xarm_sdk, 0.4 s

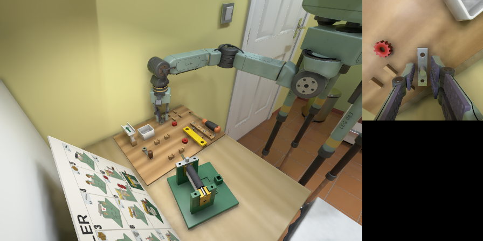R 791 -207 32, 2 -3 -100, 94 -33 3, 27. Base. Camera 895 455 532, -22 -75 -62, -96 29 -1
arm.set_servo_cartesian([791.3, -207.0, 31.7, 178.5, 1.5, 70.4])
arm.set_gripper_position(188)
base.move(0.0, 0.0, 0.0)

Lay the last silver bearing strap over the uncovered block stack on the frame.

arm.set_servo_cartesian([791.7, -206.7, 32.4, 178.4, 1.5, 70.5])
arm.set_gripper_position(0)
base.move(0.0, -0.1, 0.0)
